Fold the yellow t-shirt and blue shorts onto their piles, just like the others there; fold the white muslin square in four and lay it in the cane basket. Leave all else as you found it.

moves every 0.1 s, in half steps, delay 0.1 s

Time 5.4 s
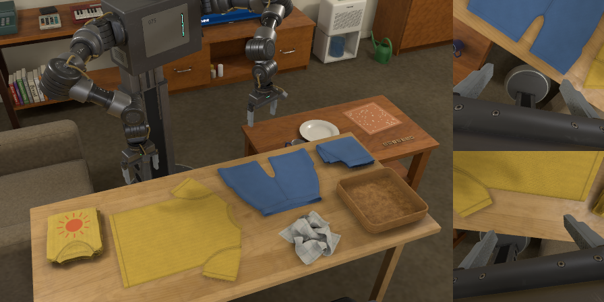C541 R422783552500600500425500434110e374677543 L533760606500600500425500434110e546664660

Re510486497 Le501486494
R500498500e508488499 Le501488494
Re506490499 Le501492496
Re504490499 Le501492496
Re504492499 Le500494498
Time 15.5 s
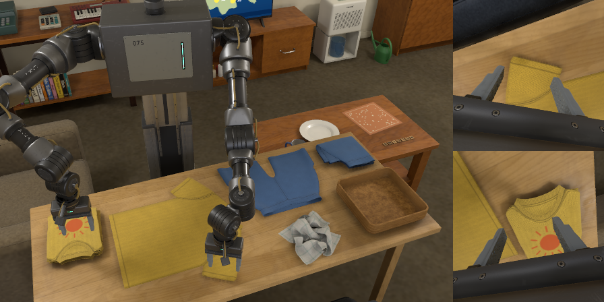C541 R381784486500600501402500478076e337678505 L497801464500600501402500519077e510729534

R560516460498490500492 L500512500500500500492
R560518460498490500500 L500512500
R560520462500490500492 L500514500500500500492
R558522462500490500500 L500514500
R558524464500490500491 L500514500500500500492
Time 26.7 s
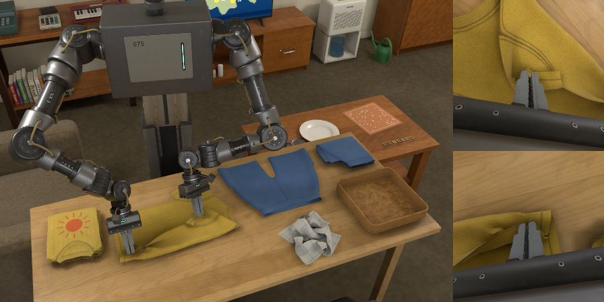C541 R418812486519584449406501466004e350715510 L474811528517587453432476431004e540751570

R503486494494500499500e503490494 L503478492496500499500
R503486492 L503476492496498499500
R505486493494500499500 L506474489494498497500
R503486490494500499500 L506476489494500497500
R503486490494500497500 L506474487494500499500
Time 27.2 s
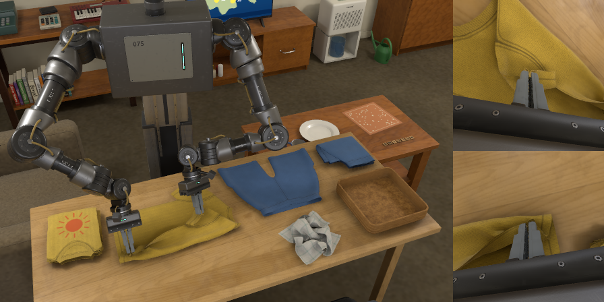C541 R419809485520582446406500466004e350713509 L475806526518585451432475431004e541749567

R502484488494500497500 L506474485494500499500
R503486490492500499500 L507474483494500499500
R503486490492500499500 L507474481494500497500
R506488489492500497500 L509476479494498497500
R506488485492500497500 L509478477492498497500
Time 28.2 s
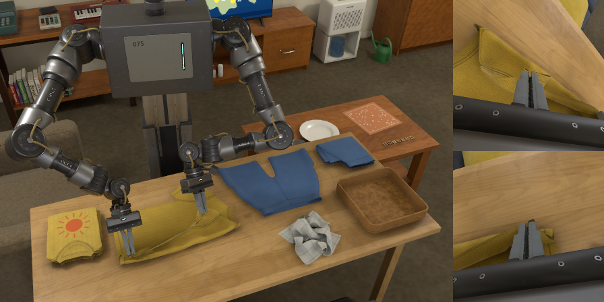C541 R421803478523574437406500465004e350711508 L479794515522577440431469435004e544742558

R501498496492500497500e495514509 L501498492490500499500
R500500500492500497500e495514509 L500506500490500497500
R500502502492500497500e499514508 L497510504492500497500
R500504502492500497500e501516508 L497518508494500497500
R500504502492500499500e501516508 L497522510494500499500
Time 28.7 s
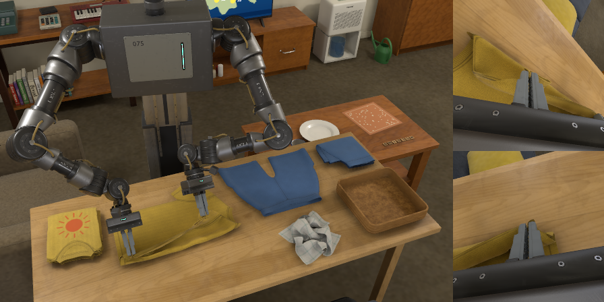C541 R422802477525568431406500465004e350714510 L480794512524571434429466438004e542736550

R499506504494500499500e501518508 L498526512492500499500
R497506504494500497500e501518508 L494528515492500497500
R497506504494500497500e501518510 L493530519494500497500
R497506506494500497500e503518510 L491532521496500499500
R497506508494500499500e502520512 L493530521496500499500
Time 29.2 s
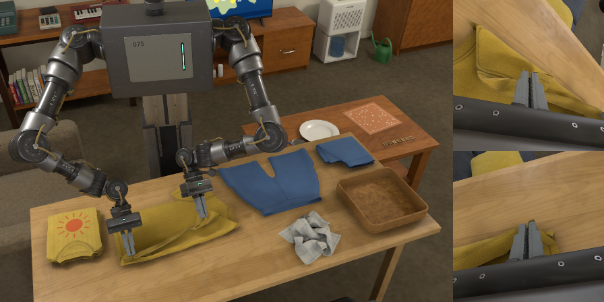C541 R421804478526564428406500465004e350718512 L479801516525566430429464440004e536734544

R499506508494500499500e502520512 L493528521496500499500
R499506504 L496518516
hold
hold
L500500500
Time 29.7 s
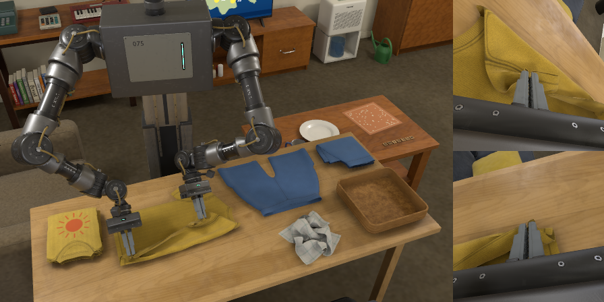C541 R421805479527561426406499466004e350722514 L478806520526565428428463441004e530735543

hold
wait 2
L501488496500502498500
L503476492503502496500
L506466489505504495500
L506466487505506495500
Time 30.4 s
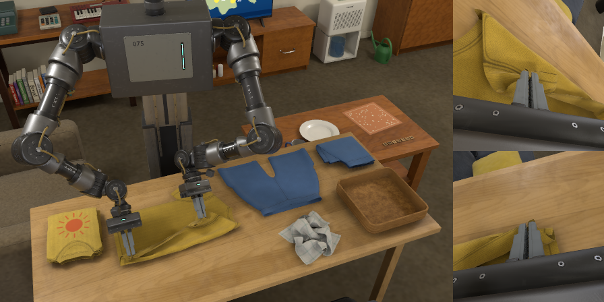C541 R421805479527561426406499466004e350722514 L478804519526565428427464441004e532735543

L505464482505506495500
L507462479505506495500
L507462477507508495500
L510464475507508493500e529508522
L510466473507508493500
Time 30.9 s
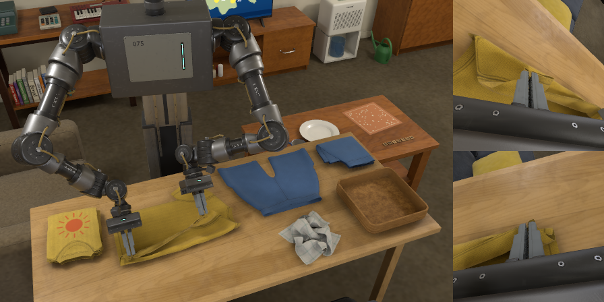C541 R421805479527561426406499466004e350722514 L479795514525568431423471444004e539734547

L508468471507508493500
L511472467507510493500
L511476465507510493500
L511478463507510493500
L511480463507508495500
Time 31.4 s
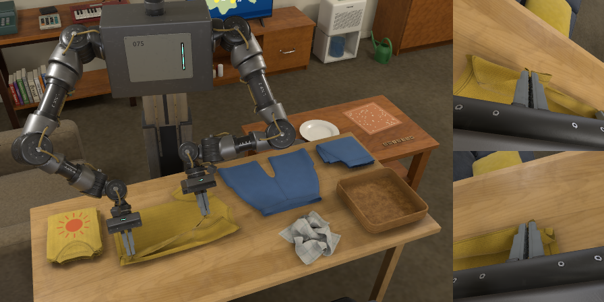C541 R421805479527561426406499466004e350722514 L482787507524571434417480448004e545737553

L513482466505508495500
L513486466505508495500
L511490467505506495500
L510492471505506495500
L505494482
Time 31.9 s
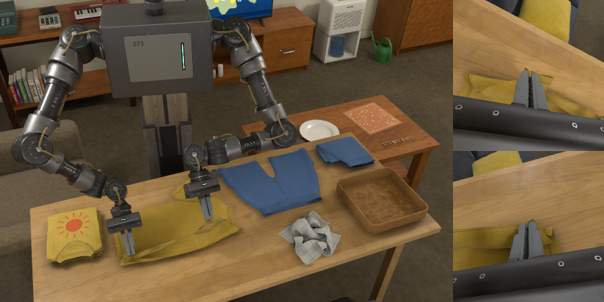C541 R421805479527561426406499466004e350722514 L485783498524574437413487453004e545742559

hold
hold
hold
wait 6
L503506507498500500500
L506512511496498501500
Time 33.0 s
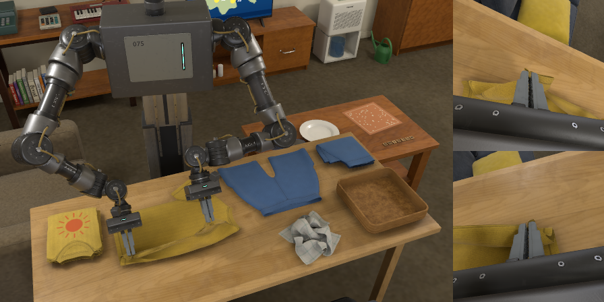C541 R421805479527561426406499466004e350722514 L486783495523574437412489454004e545742559

L510516514496498501500
L512520516496498501500
L511522520496498501500
L511524520495496503500
L509524522495496503500
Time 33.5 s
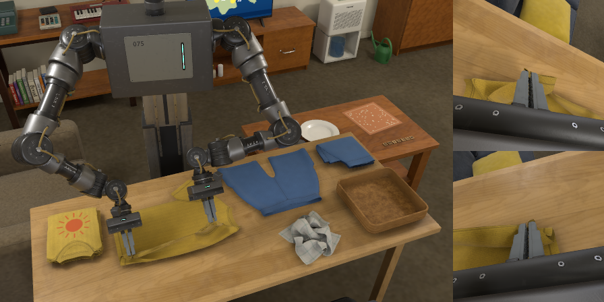C541 R421805479527561426406499466004e350722514 L488787499524571434413486453004e549737555

L507526523494496501500
L505526523494496501500
L503526523494496501500
L501526522495496503500
L499526522495496503500
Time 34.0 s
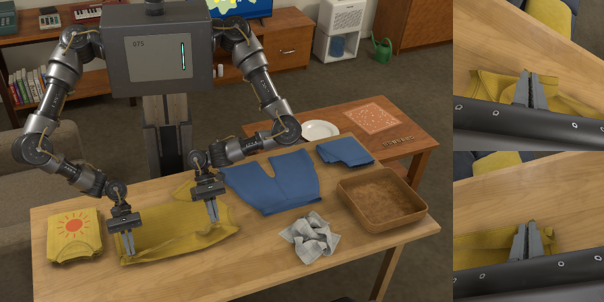C541 R421805479527561426406499466004e350722514 L490794505525568431415481451004e549730548

L496526526496496501500
L494524525494498501500
L492524525494498501500
L492524525496498501500
L490522527496496501500
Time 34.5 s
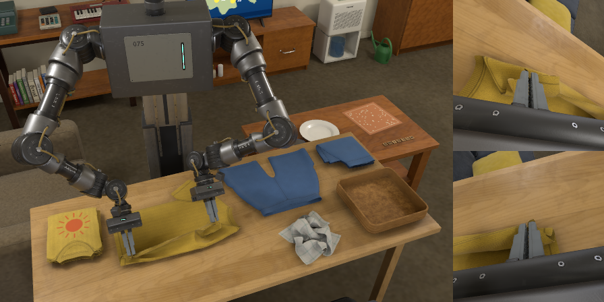C541 R421805479527561426406499466004e350722514 L489800510525565428417477450004e543727542

L488520525496496501500
L489518523496498501500
L487518522496498501500
L487516520
L490512517498498500500
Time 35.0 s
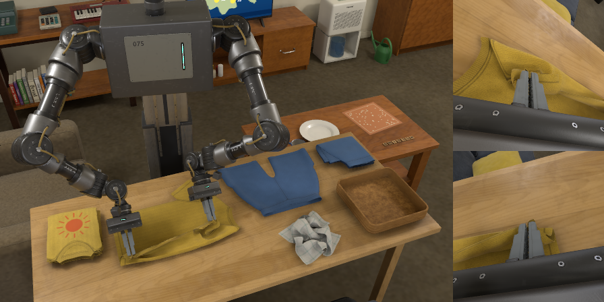C541 R421805479527561426406499466004e350722514 L486805517526562426418474449004e535730540

L492508511
hold
hold
hold
hold
R500500502 L497500504500500502500
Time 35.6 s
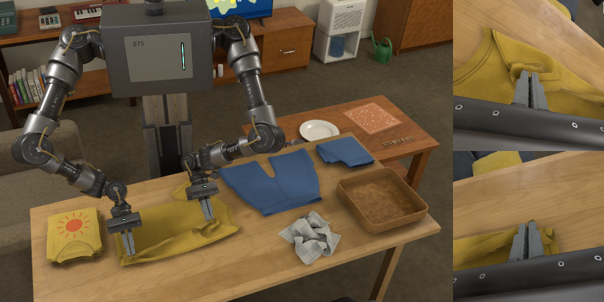C541 R421805479527561426406499466004e350722514 L484807519527562426419474448004e532731541

Re493508509 L493500507
R499502504 L488500510
Re488514514 L488502514502500500500
R497502504 L486502516
Re488514514 L486502516502500502500
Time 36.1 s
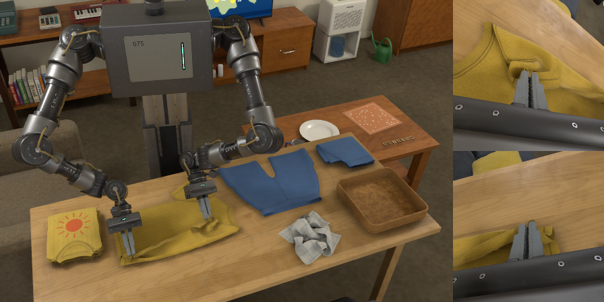C541 R421806479527561426406499466004e349723516 L482807521527562427419473448004e531732541

R499502504500500498500 L486500514502500502500
Re490512513 L488502512
R500502502 L488502512502500500500
L490502511
hold
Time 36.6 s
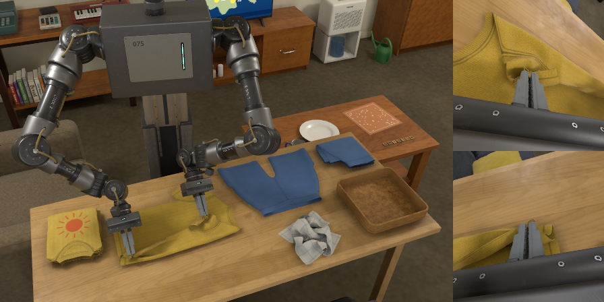C541 R421806480527561426406500466004e346726519 L479808524526564428419473447004e529735543

hold
hold
hold
R500500502500500500510 L500498500500500500510
hold
hold
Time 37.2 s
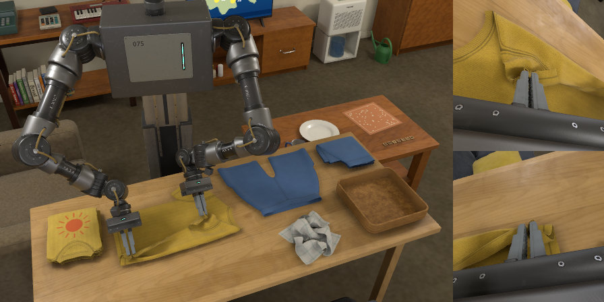C541 R421806480527561426406500466013e346726519 L478808525526564428419473447010e529735543

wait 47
R500500500500500500513 L500500500500500500513
hold
hold
hold
hold
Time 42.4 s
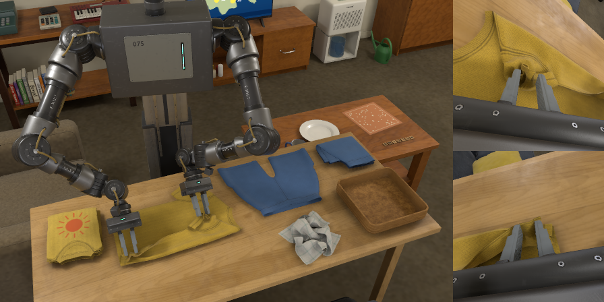C541 R421806480527561426406500466027e346726519 L478808525526564428419473447027e529735543

hold
R500498500500500500513 L500500500500500500513
hold
hold
hold
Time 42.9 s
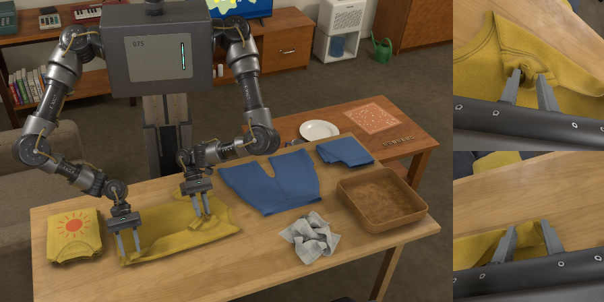C541 R421806480527561426406500466040e346726519 L478808525526564428419473447035e529735543

hold
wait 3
R497500508502500500500 L497498508502500500500
R493500521e486512516 L493494519504502499500
R487500533504500503500e478516523 L490492529505504497500
R484498540506500503500 L487490534505504497500
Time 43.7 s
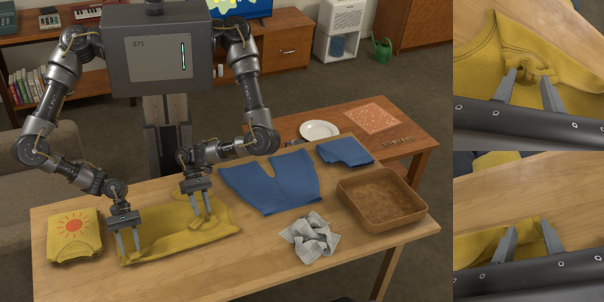C541 R420806483527562427406500466040e345727520 L477807527526565429419475448040e529736544

R484496542506502503500 L487488536507506495500
R483498546506500503500e478514523 L489486533509506495500
R483496550508500503500e474514527 L492484529511506495500
R479492549512500504500 L494484525512506498500
R479490547515500506500 L495482523514506500500
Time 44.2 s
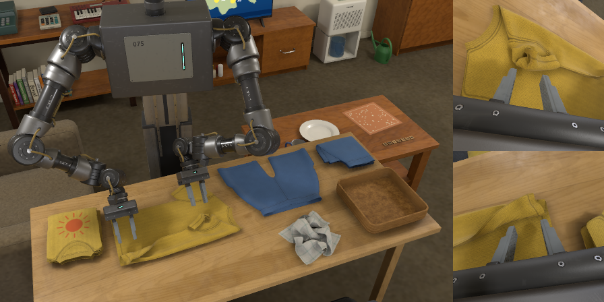C541 R415805494525568431406500466040e339730526 L475803536525570433415482450040e530739547

R479488549519500507500 L495480521516508500500
R481484550521500507500 L495480520518508501500
R481480548523500507500e458476510 L498480516518508501500
R484478542521500507500e462480511 L498482514514506500500
R485480532515500506500 L499484510510506499500
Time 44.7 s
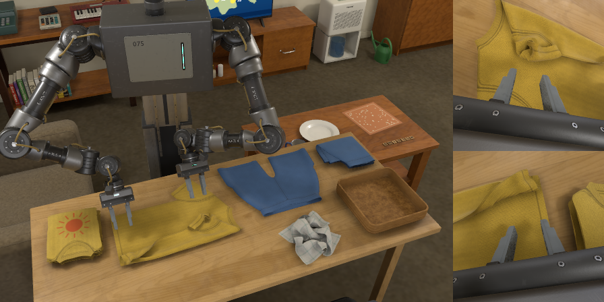C541 R410801507520580444406500466040e330726528 L473798540520579442412489454040e537743555

R488484529514500504500 L499488506508504499500
R488486525514500504500 L501488506508504499500
R489486523512500504500 L499488506508504499500
R487486520511500506500 L499488504508504501500
R487488520511502506500 L502490502508502501500
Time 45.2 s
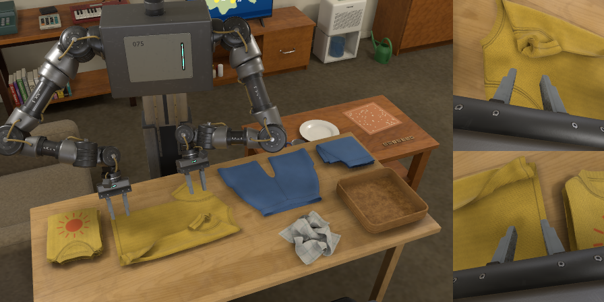C541 R407796513518586453406501465040e326728533 L473795542519583448410493456040e540745560

R488486516511502506500 L502490502508504499500
R489486519511502506500e557460425 L502488502508504499500
R488488512509502505500e545442426 L500490502506504501500
Re527460455 Le502506514
L500500500
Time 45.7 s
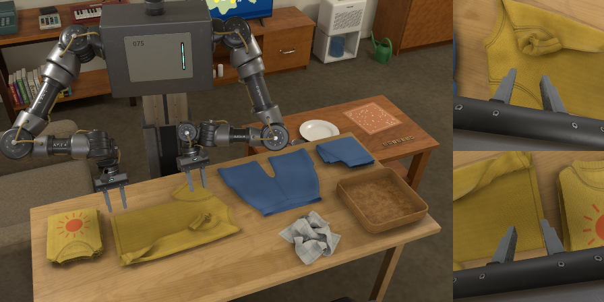C541 R404792518515590459406500466040e338724521 L473793543517587453409495459040e542747565

hold
hold
R511500494504500501495e516488484 L503500490504500501497
R522500485506500501489e531474470 L509500479508500501494
R531500478506500503500e540468459 L512500473510500503500
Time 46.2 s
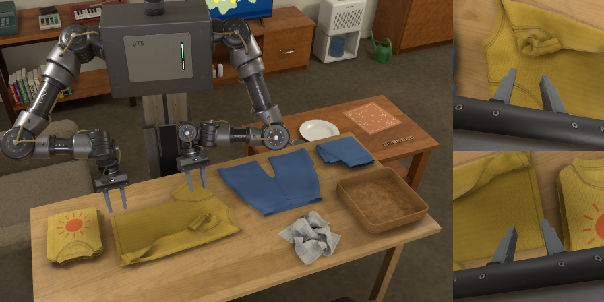C541 R405793517514591461406500466040e340722518 L474792541516588455409496459040e542748567

R533500479506500503484e544466462 L512500469510500503490
R536500477506500503500e544466462 L511500467512500504500
R536500475508500503494e546462462 L511498465512500504496
R538502473508500503500e544464464 L513498464511500506500
R541502469508500501494e543462470 L514500462511500506497
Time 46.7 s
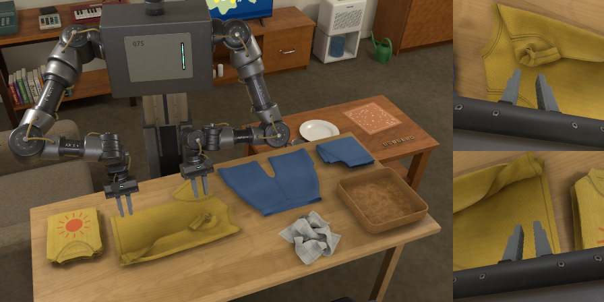C541 R414793511512593466406499466018e351713509 L477792533513592464409497458026e542753576

R541502468510500501500 L514500462514500504500
R541502466510498503497 L514500460514500504497
R539502467510498503500 L512502459514500504500
R539504465510500503493 L512504459512500504496
R540506463510500503500 L514508456512500504500
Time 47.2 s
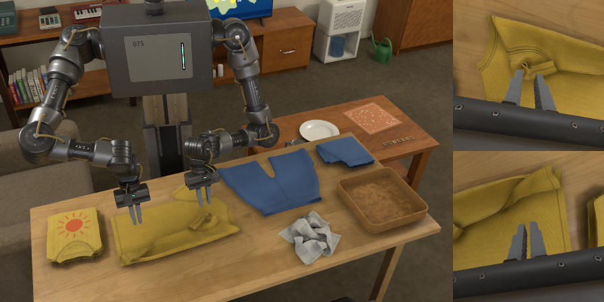C541 R425794503509596474406500466001e361707504 L480793523509597476409498458016e533759584

R540508461510500503500 L515516454510500503500
R540514461510500503500 L512522455510500503500
R540520459510500503500 L512526459508500503500
R536526463510500503500 L509528467508500501500
R531528466510500503500 L507528477508500501500
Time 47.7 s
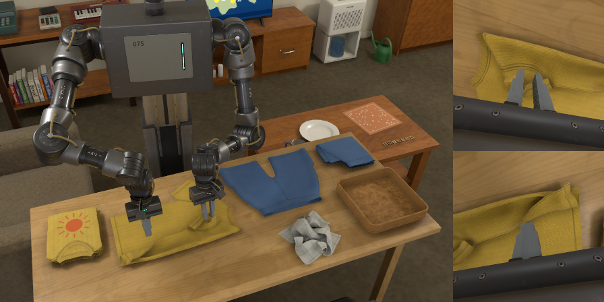C541 R435797492506598483406500466000e373707502 L484798512505599485409498458016e520762583

R524528475510500503500 L504528486506500503500
R516528484508500503500 L503530494506500503500
R507530491506500501500e526508504 L500530498
R503534494504500501500 L500530500502500500500
R501534496504500501500 L500530500502500500500
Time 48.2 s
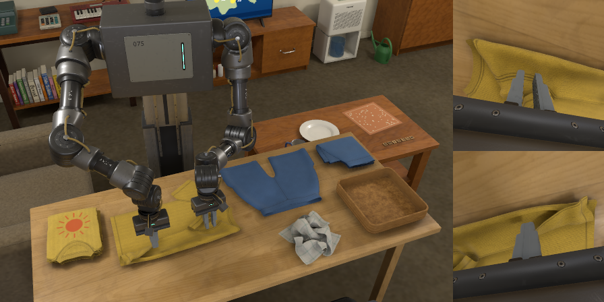C541 R439805488504599490406500466000e382710503 L485806510504599490409499458016e512763583

R500534500504500503500 L500528500
R498522500 L500518498502498500500
hold
L500500500500500500500
hold
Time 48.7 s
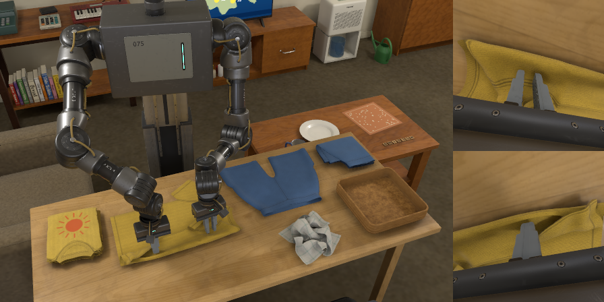C541 R439811487502600492406499466000e386713505 L485810509503600492410500457016e509763584

hold
R494500497 L497500506
R486500496 L494500513
R480500495500500498500 L491500519
R478498497 L489502519
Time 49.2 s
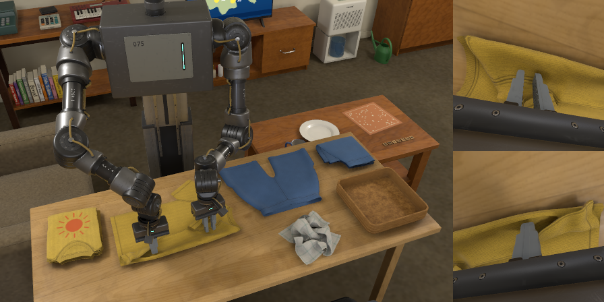C541 R438811487502600492406500466000e384712505 L484810511503600492409499458016e509764585

R476500497 L489502521
R474500496 L489502523
R472500496 L489500523
R474500498 L488500525
R472500498 L488502527
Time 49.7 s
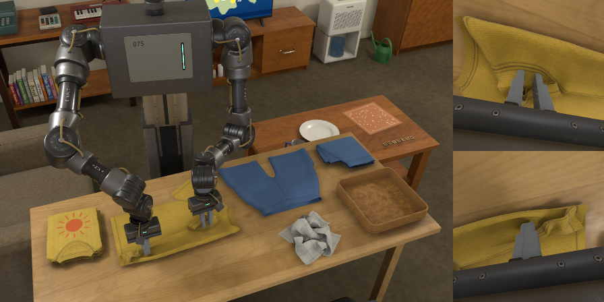C541 R432811486503600492406500466000e378712504 L481811516503600492409499458016e511764588

R470500498 L488504529
R468500499 L486502526500500500497
R466502499 L486502528500500500496
R464502499e468492499 L486502528500502500509
R465502501 L488502529
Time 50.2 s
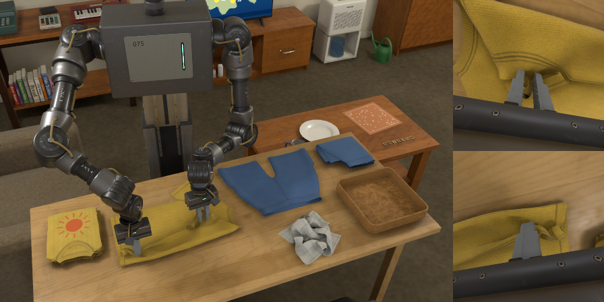C541 R423811485503600492406500466000e370712505 L478811523503600492409500458016e514765592

R467500503 L488502531
R472502510 L488502531498500500500
R476502515498500500500 L488502529
R481502519 L488502529498500500500
R481502519498500500500 L486502528498500500500
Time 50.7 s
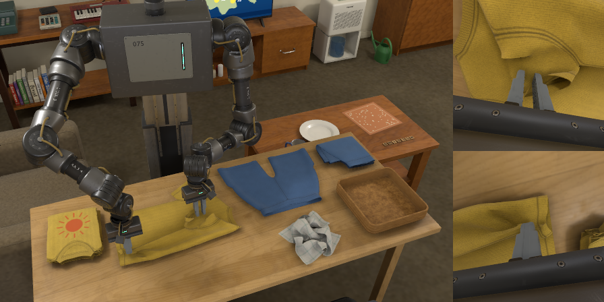C541 R416811487503600491406500466000e363711505 L475812531504599490409499458015e517765595

R483502522498500498500 L488502529
R483502522 L488500527498500500500
R484502524498500500500 L488502525498500500500
R485502522496500499500 L491502523498500500500
R485504522 L491502523498500500500
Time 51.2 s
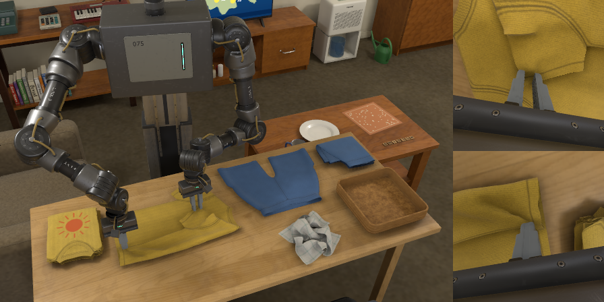C541 R412812493504599489406500466000e356712507 L471812538504599488409499458015e522765597

R487502520 L491500523
R489502521498500500500 L493500521498500500500
R489502521e485500504 L493502519
R491502519498500500500e487500504 L494502515
R494500511e492498503 L496500512e505498493
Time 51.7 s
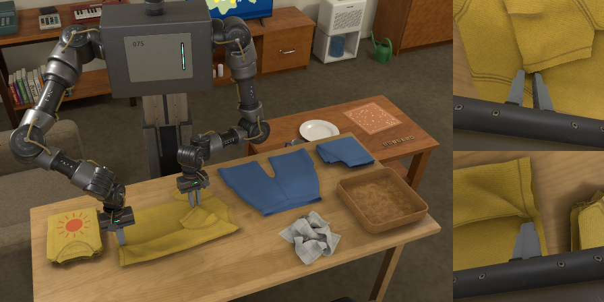C541 R409813498505599488406500466000e351713509 L469813543505599487409499458015e525764597

L499500504e505498493
Le501500496
hold
hold
R500496500 L500494500
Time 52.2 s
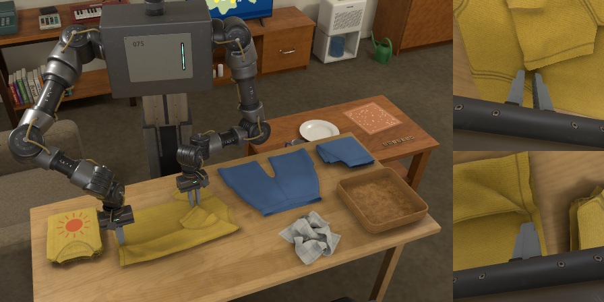C541 R408813499505599487406500466000e350713509 L469813544505599487409499458015e526764596

R500482500e500482500 L500482500e500482500
R500466500e498464500 L500466500e500464502
R502452500e498452500 L500452500e502452500
R500448502e498452500 L500448502e503454496
R500450500e498454500 L500450500e503456496
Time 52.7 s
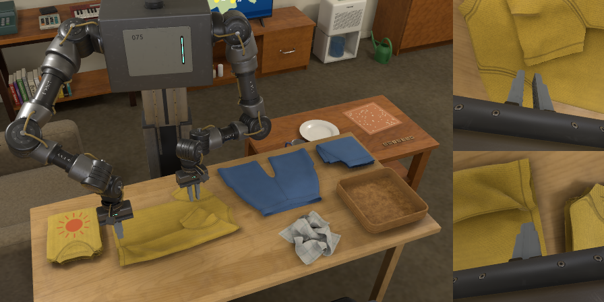C541 R408805499505599487406500466000e350707509 L469805544505599487409499458015e526758596

R500460500e500458500 L500460500e499458504
R500478500e502472502 L500478500e497468508
Le497486506
hold
R500500500 L500500500
